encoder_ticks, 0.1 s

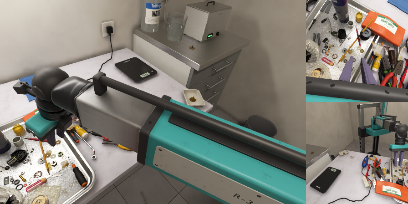R joints 22 91 112 0 -72 1, 716 -268 87, 29 -13 -95, -38 -93 0, 25. Torso joints 559. Camera 427 55 588, -2 -73 -68, -99 -6 9
2296,3085,112,2043,1223,2055,25,559

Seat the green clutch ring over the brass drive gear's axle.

2285,3068,120,2048,1242,2051,25,559
